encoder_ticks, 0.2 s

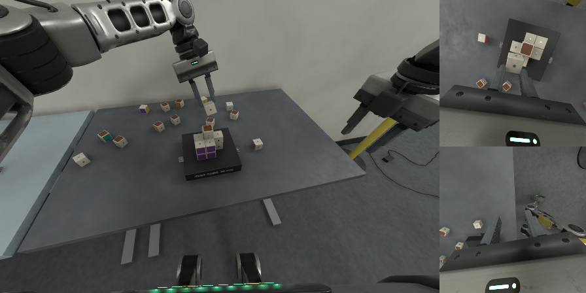R joints 123 77 -107 122 104 -99 -66, 339 -325 1011, 0 0 -100, -94 -34 0, 51. L joints 101 10 -99 52 123 -91 -125, 526 25 998, -22 -27 -94, -26 94 -21, 30. Torso joints 374. Base. Head -2 49. Camera 118 -3 1245, 66 -2 -75, -3 -100 0
3448,2929,830,3435,3229,917,1302,51,3199,2162,922,2636,3451,1014,624,30,374,0,0,2048,2028,2602

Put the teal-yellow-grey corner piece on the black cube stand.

3448,2929,830,3435,3230,917,1302,51,3182,2041,865,2548,3338,1059,615,20,374,0,0,2048,2028,2602
